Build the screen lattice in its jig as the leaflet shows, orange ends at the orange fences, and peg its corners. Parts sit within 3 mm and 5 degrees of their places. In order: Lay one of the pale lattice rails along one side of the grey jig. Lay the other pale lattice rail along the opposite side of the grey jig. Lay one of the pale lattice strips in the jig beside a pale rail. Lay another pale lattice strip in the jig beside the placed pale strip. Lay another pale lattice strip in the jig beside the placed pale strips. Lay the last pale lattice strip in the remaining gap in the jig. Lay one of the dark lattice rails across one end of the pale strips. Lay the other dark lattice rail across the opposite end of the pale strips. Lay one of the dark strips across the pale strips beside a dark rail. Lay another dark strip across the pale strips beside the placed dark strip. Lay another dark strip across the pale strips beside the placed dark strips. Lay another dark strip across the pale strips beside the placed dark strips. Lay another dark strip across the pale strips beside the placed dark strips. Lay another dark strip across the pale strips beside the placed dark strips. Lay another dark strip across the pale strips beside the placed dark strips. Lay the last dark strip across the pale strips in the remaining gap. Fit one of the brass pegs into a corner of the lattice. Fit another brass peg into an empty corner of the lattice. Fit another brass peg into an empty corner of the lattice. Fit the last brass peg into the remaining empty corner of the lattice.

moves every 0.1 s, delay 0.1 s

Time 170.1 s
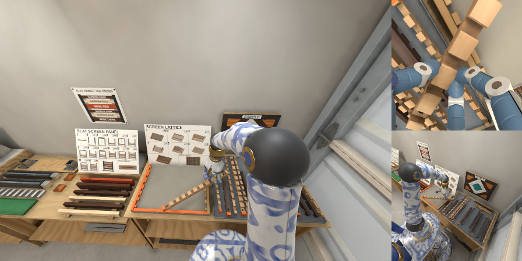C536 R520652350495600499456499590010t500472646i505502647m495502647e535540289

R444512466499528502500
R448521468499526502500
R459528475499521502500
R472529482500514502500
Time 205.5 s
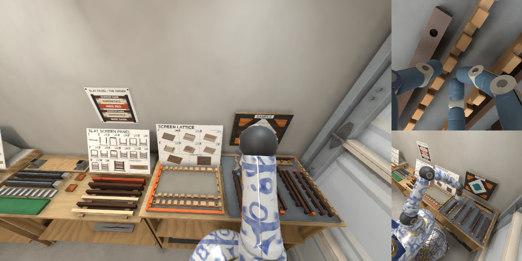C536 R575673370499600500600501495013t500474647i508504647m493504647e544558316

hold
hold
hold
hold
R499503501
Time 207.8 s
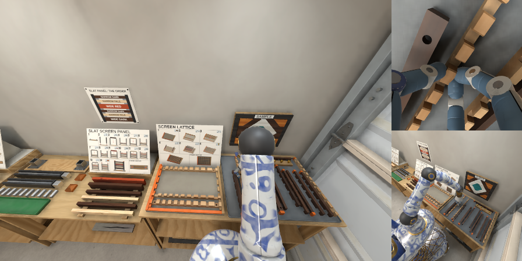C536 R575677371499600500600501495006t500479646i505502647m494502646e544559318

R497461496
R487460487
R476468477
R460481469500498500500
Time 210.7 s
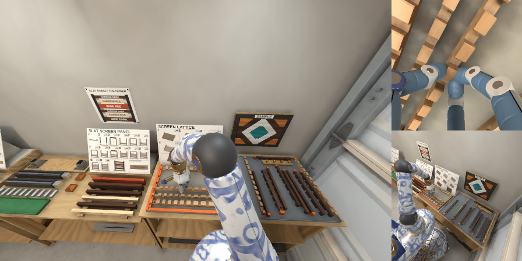C536 R484670350505600502504498600005t500479646i505502646m495502646e512551299

R499505500
R499505500
R499504500
R500504500
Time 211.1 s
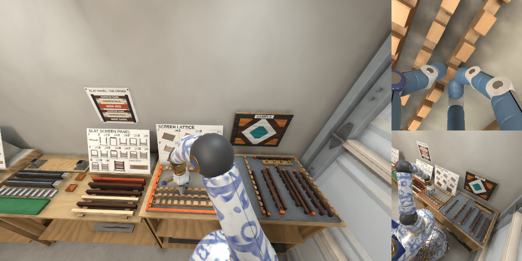C536 R484673350505600501504498600005t500479646i505502646m495502646e511552300

R501503500
R501502500
hold
hold
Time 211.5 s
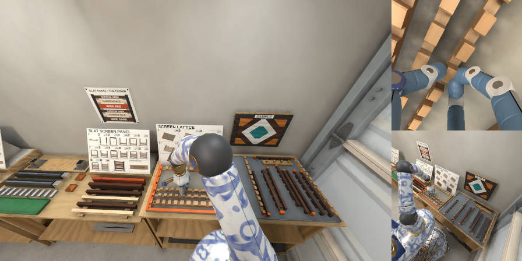C536 R484674350505600501504498600005t500479646i505502646m495502646e510552301

Rt500496500i497500498m503500498
Rt500492500i502502500m498502500
Rt500493499
Rt500494499
Rt500500501
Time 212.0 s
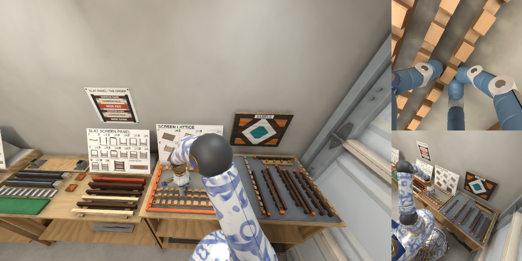C536 R484674350505600501504498600014t500472645i507503647m493503646e510552301

Rt500503501
Rt500506501
Rt500504500
Rt500501500
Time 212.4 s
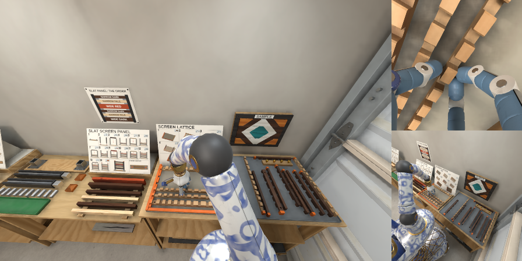C536 R484674350505600501504498600012t500474646i507504647m492504646e510552301

Rt500498500
hold
hold
R500495500
R500490501
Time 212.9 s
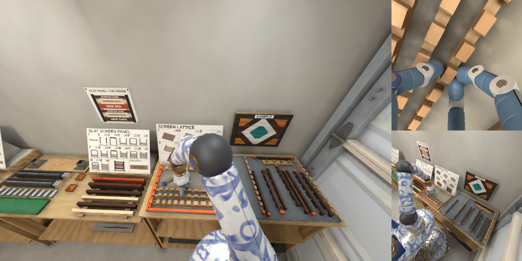C536 R484674350505600501504498600012t500474646i507504647m492504646e510552301

R500483501t500499500
R503481501500499500500
R513486504500495500500
R525494509500489500500
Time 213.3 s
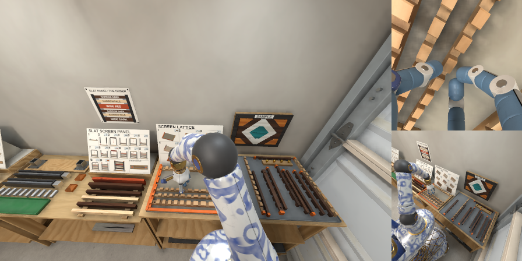C536 R485668350505600502503498600013t500474646i507504647m492504646e513550298

R542499517499482501500
R557500522499476501500
R565500524499472501500
R567500524500471500500
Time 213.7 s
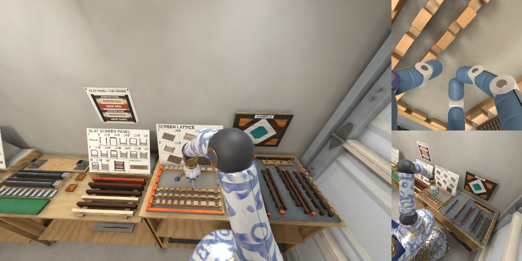C536 R501667357503600502479499598013t500473646i507504647m492504646e523548301

R567500524500471500500
R567500524499471500500
R567500525499471500500
R566500525499471500500
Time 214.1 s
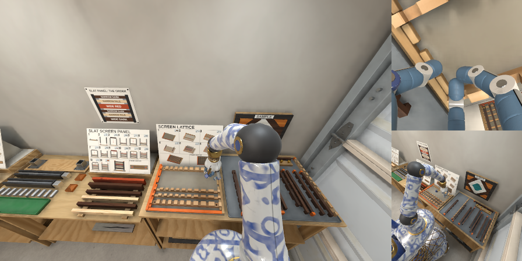C536 R529667367501600502440499580013t500473646i507504647m492504646e539549306

R566500524499471500500
R567501524499471500500
R567501524500470499500
R566503523500471499500
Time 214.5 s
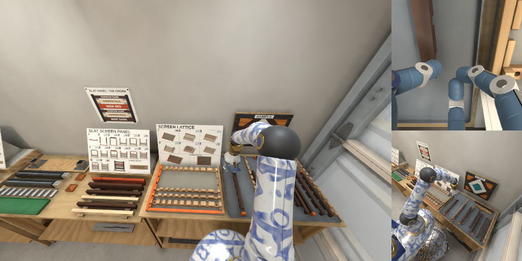C536 R556667378499600501413499549013t500473646i507504647m492504646e555555312

R561509522500473499500
R552515519500477499500
R534514513500485499500
R518510507500492499500
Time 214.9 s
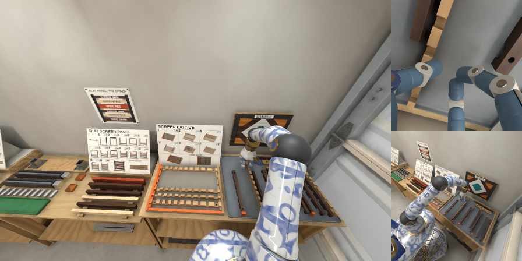C536 R582670387499600500401499512013t500473646i507504647m492504646e570567317

R506505503501496499500
hold
hold
hold
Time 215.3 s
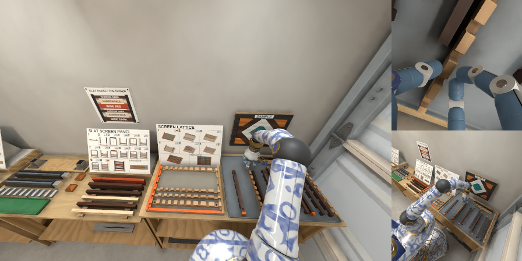C536 R587673389499600500400499504013t500473646i507504647m492504646e574571319

hold
hold
R499502501
R499505501
R499509501
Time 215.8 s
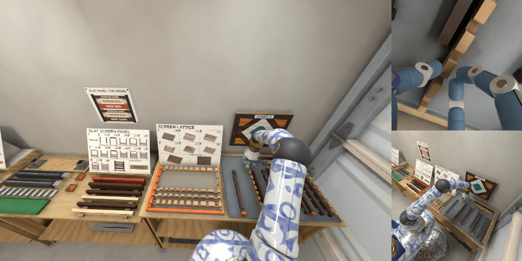C536 R587674389499600500400499504013t500473646i507504647m492504646e573571319

R500511500
R500510500
R500507500
R500504500
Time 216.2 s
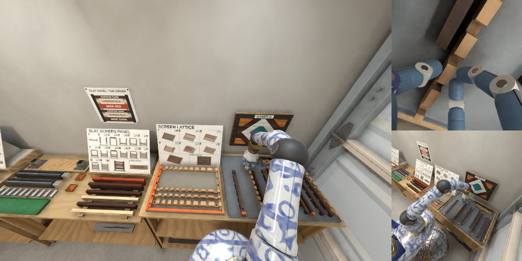C536 R587677389499600500400499504013t500473646i507504647m492504646e574573320

hold
hold
hold
Rt500504500i496498500m504498500
hold
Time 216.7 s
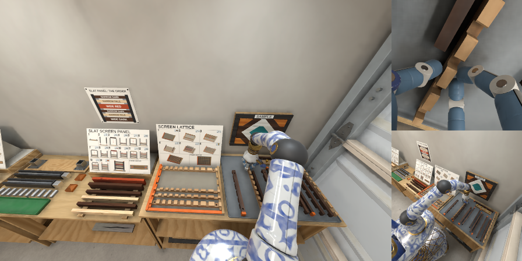C536 R587679389499600500400499504013t500473646i507504647m492504646e574573321

Rt500504501
hold
Rt500509496i486493491m513493491
Rt500518491i475487481m524487481
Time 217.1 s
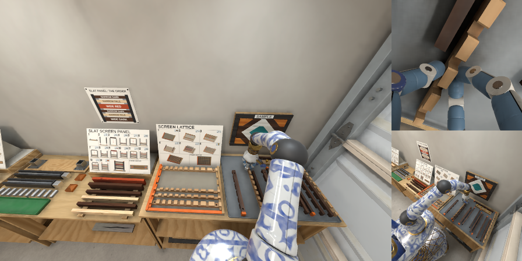C536 R587678389499600500400499504009t500477647i506503648m493503648e574573321

Rt500524486i468483471m532483471
R500499500m531484473
R500496500i469483472
R500490500t500522488
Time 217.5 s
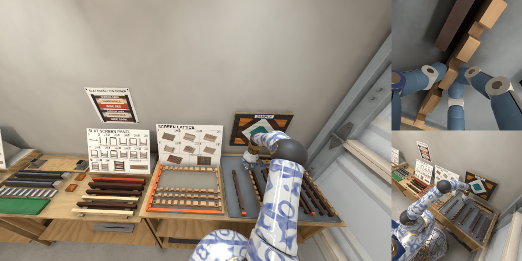C536 R587678389499600500400499504004t500480645i505502647m495502646e574573321

R500477500
R500464499
R500458499
R499460500
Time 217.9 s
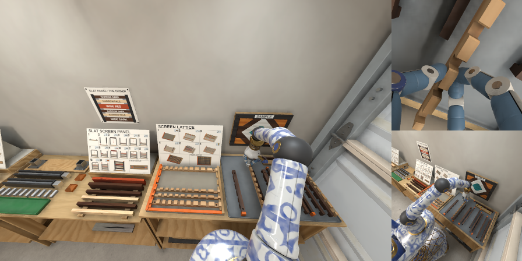C536 R587667389500600501400500504004t500480645i505502647m495502646e573569318

R500471500
R500484500
R500494500
hold
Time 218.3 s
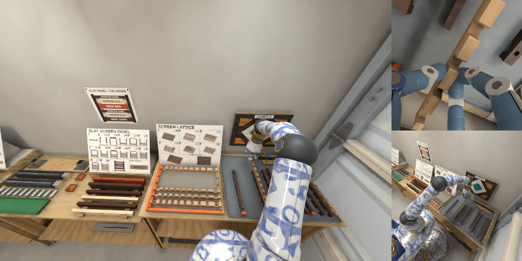C536 R587657389500600501400500504004t500480645i505502647m495502646e571564315

hold
R497500498499503500500
R490500496499507501500
R475499491499515501500
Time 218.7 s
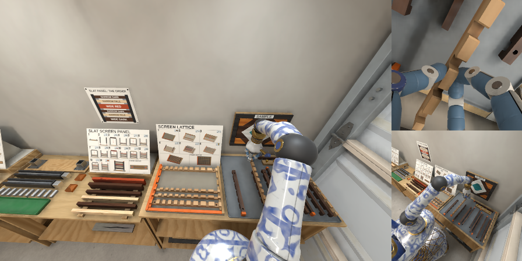C536 R586657389499600500400499507004t500480645i505502647m495502646e571564315

R461499485499523501500
R448499479500531501500
R441499476500535502500
R438499475499537502500t500522488
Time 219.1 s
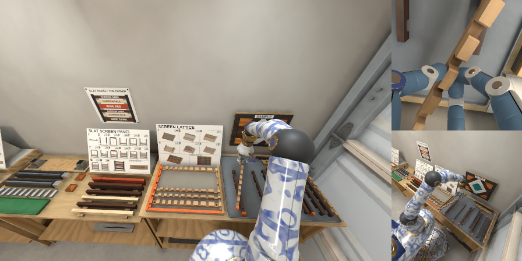C536 R568657382498600500410498543004t500480645i505502647m495502646e563557311

R439499476499537503500
R438499476499538503500
R437499475500538503500
R437500475500537502500
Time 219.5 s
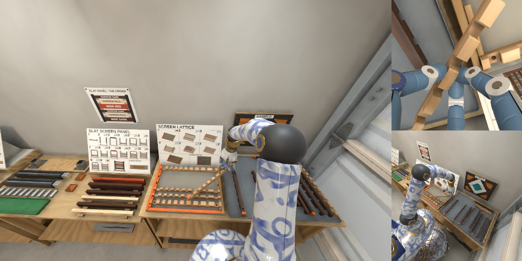C536 R542657371495600501445496584004t500480645i505502647m495502646e549548304

R439502476500536502500
R446510479500533502500
R456519482501527502500
R471525489501517502500
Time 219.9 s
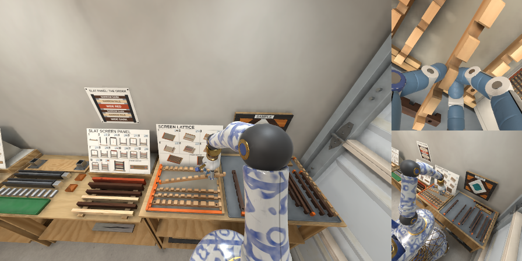C536 R518660361495600504492495600004t500480645i505502647m495502646e536544298

R485527494500509501500
R495521498500504501500
R499512499
hold
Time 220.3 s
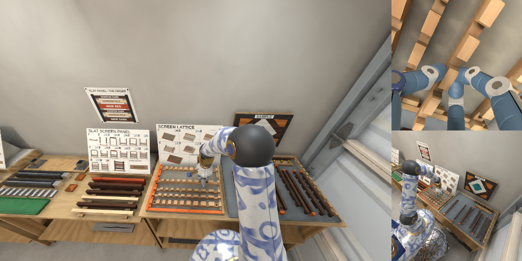C536 R512670359495600505505495600004t500480645i505502647m495502646e531547302

R501501500
hold
hold
hold
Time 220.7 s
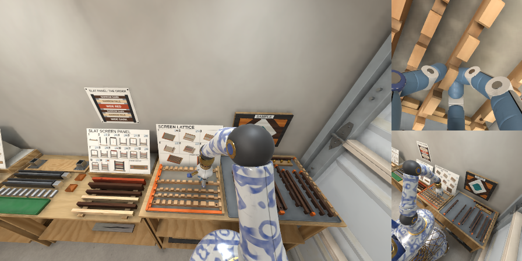C536 R512670359494600506505495600004t500480645i505502647m495502646e531547303

R500500500
R499502501
R499504501501500500500
R500505500
hold
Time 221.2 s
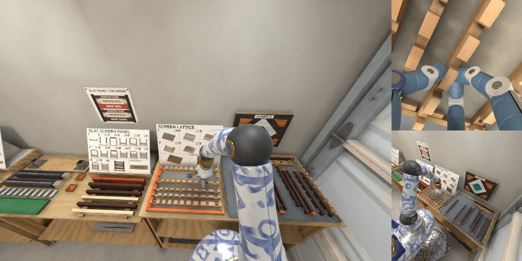C536 R512671359495600506505494600004t500480645i505502647m495502646e531548303

R501502500
R501502501
R501503501
R500502499
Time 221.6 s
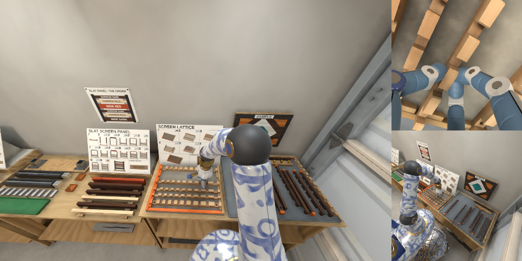C536 R512673359495600506505494600004t500480645i505502647m495502646e531548304

R500502498
R499502499
R498501500
R499501501
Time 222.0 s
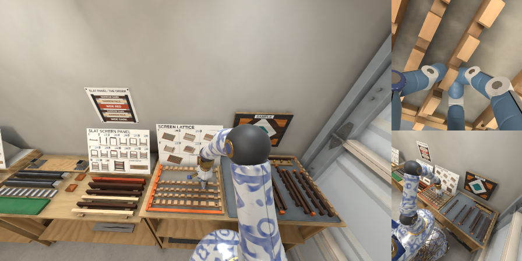C536 R512673359495600506505494600004t500480645i505502647m495502646e531549304

R500502502
R500503501
R500504500
R500503500
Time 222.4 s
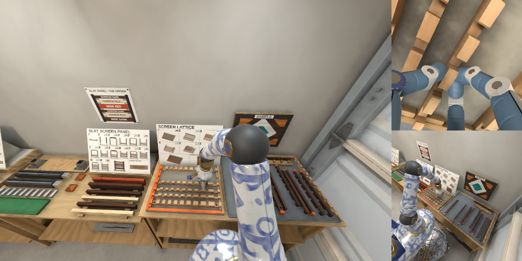C536 R512675359495600506505494600004t500480645i505502647m495502646e530549305

hold
hold
R500501500t500490500i502502500m498502500
Rt500487499
Rt500488499
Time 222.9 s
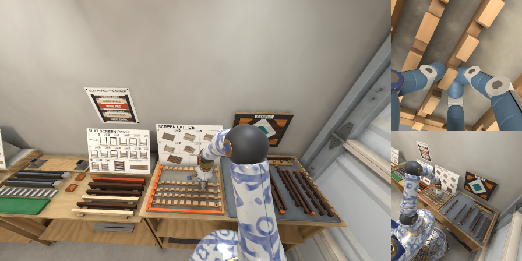C536 R512675359494600507505494600009t500476645i506502647m494502646e530549305

Rt500494500
Rt500502502
Rt500508503
Rt500507502
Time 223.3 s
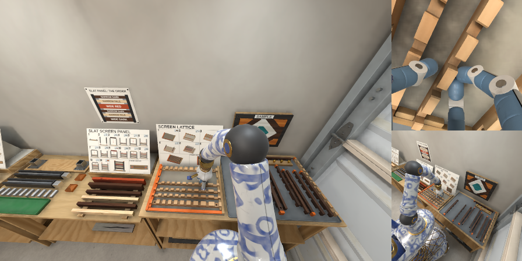C536 R512675359494600506505494600015t500471646i507504647m492503646e530549305

hold
hold
hold
R500495501
R500490501
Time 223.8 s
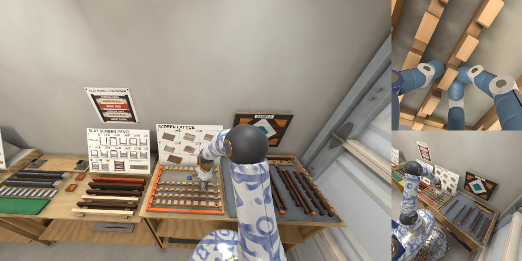C536 R512675359494600506505494600012t500475647i507504647m492503646e530549305

R500484501
R502481501500499500500
R510486503500496500500
R521493506499492499500
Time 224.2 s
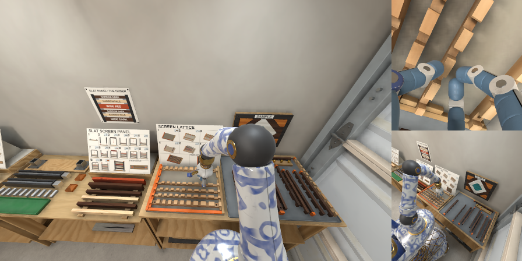C536 R513668360494600507503494600012t500475647i507504647m493504646e533547302

R538498511499485499500
R552500514499479499500
R562500516499476499500
R565500517499474499500
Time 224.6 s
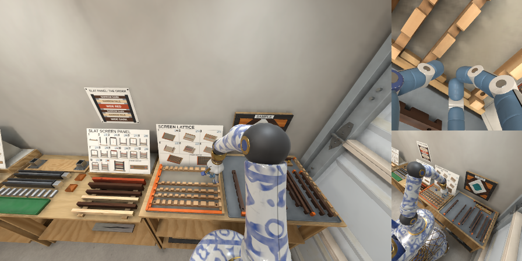C536 R529667364494600504480495598012t500475647i507504647m492504646e540547304

R566501518499474499500
R565501517500474498500
R565500517500474498500
R565500517500474498500
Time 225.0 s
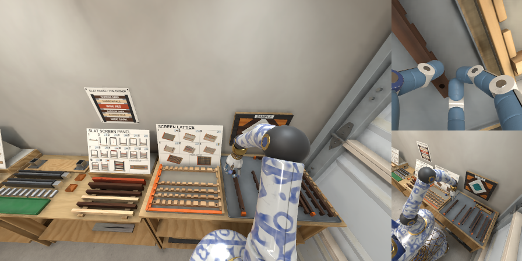C536 R557668372494600501445496583012t500475647i507504647m492504646e555552308

R565500517500474498500
R565500517500473498500
R565500517500473498500
R564501517501474498500
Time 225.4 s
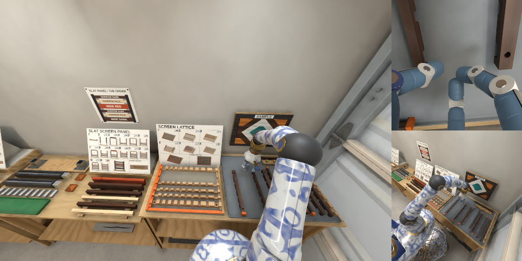C536 R585668379495600499417497556012t500475647i507504647m492504646e570561312

R565500518501474498500
R562500517501475498500
R557500515501477498500
R549500513501479498500
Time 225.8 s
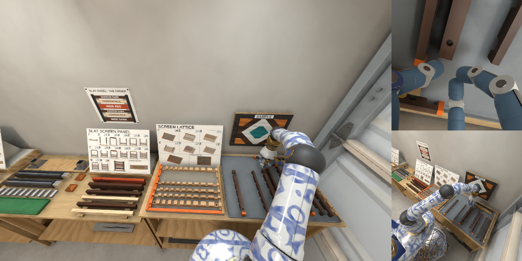C536 R615668387497600499402498518012t500475647i507504647m492504646e586579317

R531500510501486498500
R516500506501493498500
R505500503501497499500
hold
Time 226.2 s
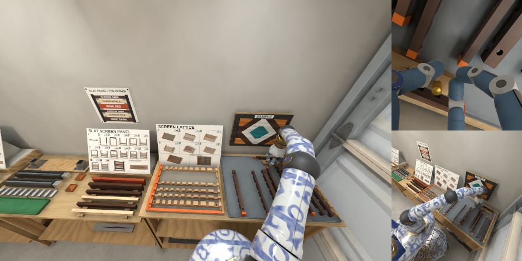C536 R624668390499600499400499504012t500475647i507504647m492504646e589587319

hold
hold
hold
hold
B500498500
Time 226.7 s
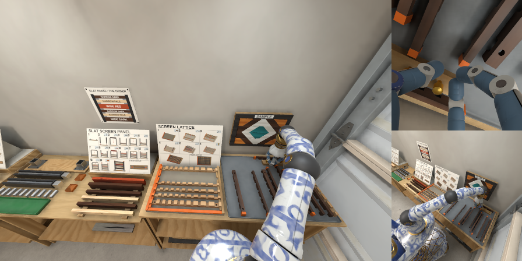C536 R624668390499600500400499504012t500475647i507504647m492504646e589587319

B500490500
B500480500
B500470500
B500461500
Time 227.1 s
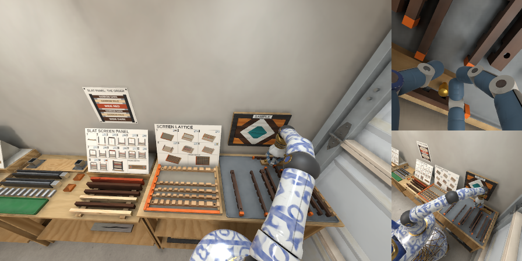C536 R624668390499600500400499504012t500475647i507504647m492504646e589587319

B500454501
B501448501
B501447501
B500446501
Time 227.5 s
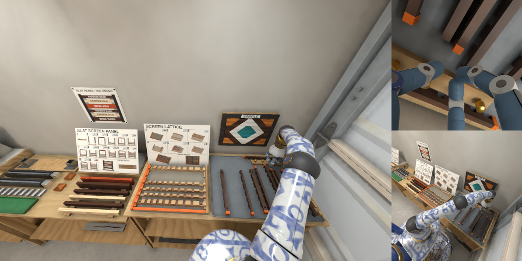C536 R624668390499600500400499504012t500475647i507504647m492504646e592587319

B500449500
B500453500
B500460500
R499499500 B500468501
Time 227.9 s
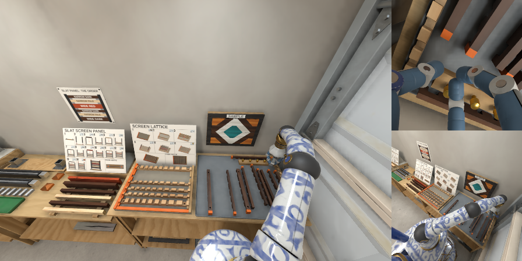C536 R624668390499600500400499504012t500475647i507504647m492504646e589587319

B500479500
B500490500
hold
hold
